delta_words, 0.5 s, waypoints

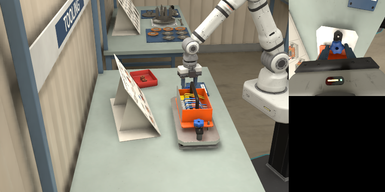R 202 782 1542, 0 100 0, 97 0 24, 50. Camera 905, -1 47 88, 100 3 0

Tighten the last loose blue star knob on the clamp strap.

R right 0 ccw 69
